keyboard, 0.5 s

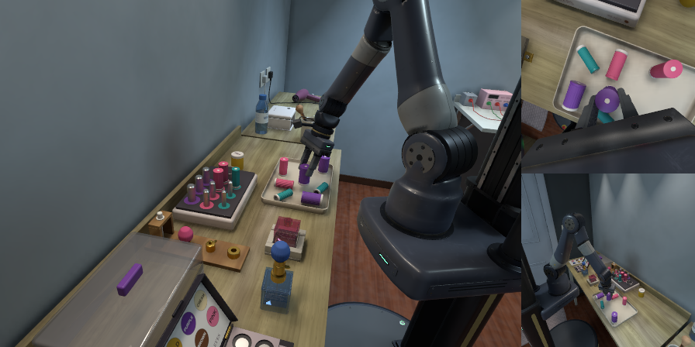R 168 463 892, -28 96 -11, -39 -1 92, 37. Base. Camera 1344, 2 48 88, 100 -4 0

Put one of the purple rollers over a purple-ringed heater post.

> a61 r84 s9 e4 x8
